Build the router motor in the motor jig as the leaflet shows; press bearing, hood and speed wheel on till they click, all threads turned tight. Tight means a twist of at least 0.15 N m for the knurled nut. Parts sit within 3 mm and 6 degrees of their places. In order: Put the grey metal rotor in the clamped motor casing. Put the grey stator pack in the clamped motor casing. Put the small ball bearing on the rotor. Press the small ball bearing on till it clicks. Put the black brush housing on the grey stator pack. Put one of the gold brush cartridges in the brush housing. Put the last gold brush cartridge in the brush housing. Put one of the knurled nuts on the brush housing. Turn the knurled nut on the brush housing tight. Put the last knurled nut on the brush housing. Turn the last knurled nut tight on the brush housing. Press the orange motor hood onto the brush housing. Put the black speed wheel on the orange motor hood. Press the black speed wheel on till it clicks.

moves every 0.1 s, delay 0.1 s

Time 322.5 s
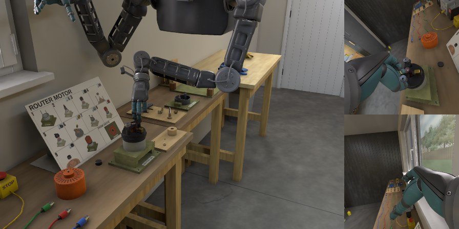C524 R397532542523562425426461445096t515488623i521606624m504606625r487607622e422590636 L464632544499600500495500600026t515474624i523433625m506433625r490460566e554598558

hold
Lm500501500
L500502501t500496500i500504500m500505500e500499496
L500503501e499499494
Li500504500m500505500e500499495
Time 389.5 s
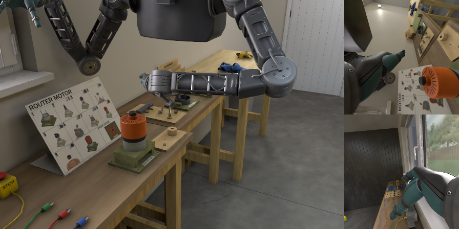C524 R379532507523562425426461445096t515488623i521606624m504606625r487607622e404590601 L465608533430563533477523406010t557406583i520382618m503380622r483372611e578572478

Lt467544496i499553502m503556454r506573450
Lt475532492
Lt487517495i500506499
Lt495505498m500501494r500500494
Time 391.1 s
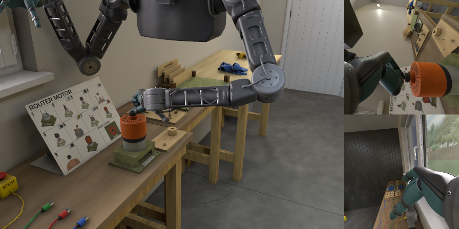C524 R379532507523562425426461445096t515488623i521606624m504606625r487607622e404590601 L460622535429562534476524406000t521456580i517450625m506456574r490460567e572578483

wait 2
Li501504499
L502512502
L502515502i501505498
L502518503
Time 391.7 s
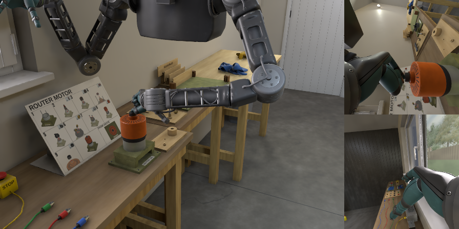C524 R379532507523562425426461445096t515488623i521606624m504606625r487607622e404591601 L460622535429562534476524406000t521456580i517449625m506456574r490460567e572579483

L503521504498499497500i501506498
L503523504i501506498
L503524504
Li501506498
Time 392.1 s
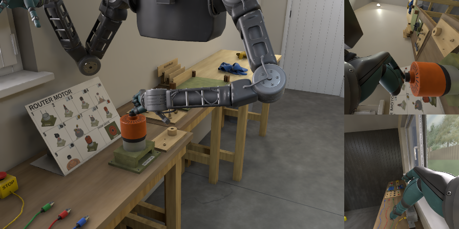C524 R379532507523562425426461445096t515488623i521606624m504606625r487607622e404590601 L461623535428561533477524406000t521456580i517449625m506456574r490460567e573579483

L502523505498500496500
Li501507498
Li501508497
Li502509497
L502517504498500497500i501507498
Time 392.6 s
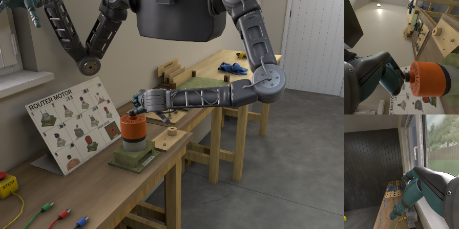C524 R379532507523562425426461445096t515488623i521606624m504606625r487607622e404591601 L460623535429562533477525406000t521456580i517450625m506456574r490460567e573579483

L501512502498500498500i501506498
L500505502
L500497501499500499500i501506498
L502485499i501506498
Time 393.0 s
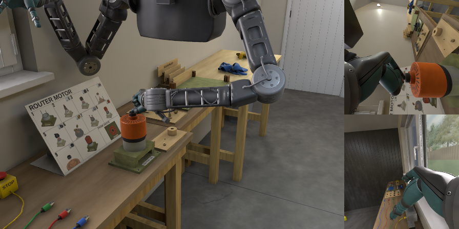C524 R379533507523562425426461445096t515488623i521606624m504606625r487607622e403591601 L461622535429562533477524406000t521456580i517453624m506456574r490460567e572579483

L504473497e505487490
L509470495i500499500e509485489
L512474494i500498501e512486491
L511482496
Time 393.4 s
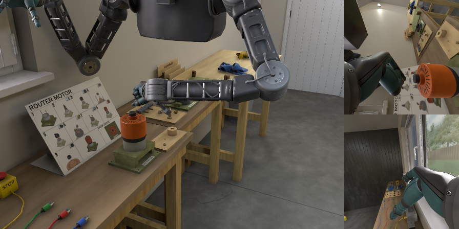C524 R379532507523562425426461445096t515488623i521606624m504606625r487607622e403590601 L462613534429563533477524406000t521456580i518456623m506456574r490460567e575575480

L506488497
L503495499i499498501
Li499498501
hold
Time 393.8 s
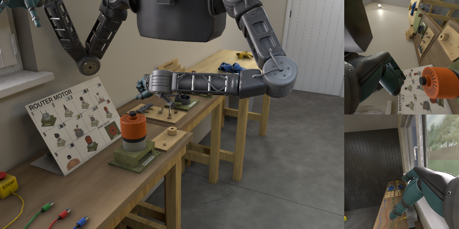C524 R379532507523562425426461445096t515488623i521606624m504606625r487607622e403590601 L466607533429563533477524406000t521456580i518454624m506456574r490460567e578572478

hold
hold
hold
L504492498
L510483495
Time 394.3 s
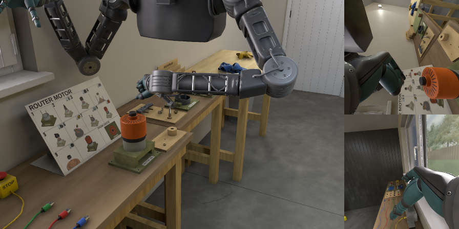C524 R379532507523562425426461445096t515488623i521606624m504606625r487607622e403590601 L466607533429563533477524406000t521456580i517454624m506456574r490460567e578572478

L517472491
L522465489
L521465490
L517471492
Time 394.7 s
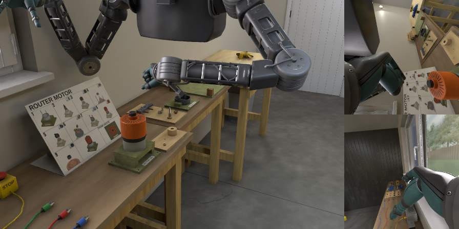C524 R379532507523562425426461445096t515488623i521606624m504606625r487607622e403591601 L473595529429563533477524405000t521456580i517454624m506456574r490460567e585566477

L512480495e512486497
L508488496e507490498
Le502495499
L500499500
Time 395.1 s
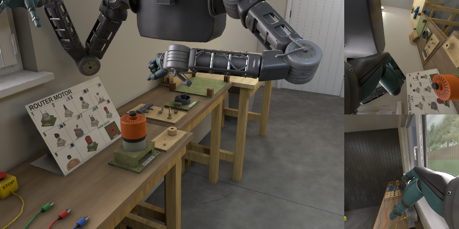C524 R379532507523562425426461445096t515488623i521606624m504606625r487607622e403591601 L478587527429563533477524406000t521456580i517454624m506456574r490460567e591560476

hold
L500500500
hold
Lt500500508i499490503
Lt498508529i497471505
Lt496532542i497454502
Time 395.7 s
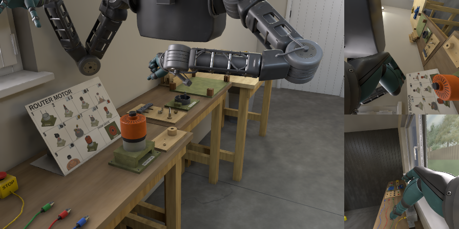C524 R379532507523562425426461445096t515488623i521606624m504606625r487607622e403590601 L478587527429563533477524406000t521456581i517453624m506456574r490460567e592559476

Lt495551533i499453497
Lt497546514i501468495
Lt499528500i501484496
Lt499511498
